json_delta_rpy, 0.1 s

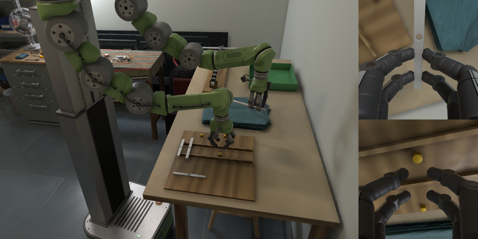R 539 68 67, -1 19 -98, -100 -2 0, 23, tips 18 -20 147, 18 20 147, -18 19 147, -18 -19 146. L 649 264 163, 0 0 -100, 25 97 0, 6, tips 18 11 146, 18 -11 147, -18 -11 146, -18 11 146. Base. Camera 776 -887 827, -35 76 -54, 92 39 -4

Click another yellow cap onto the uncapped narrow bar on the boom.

{"right": {"position": {"x": 0.4, "y": -0.8, "z": -9.4}}, "left": {"grip": 0.00}}
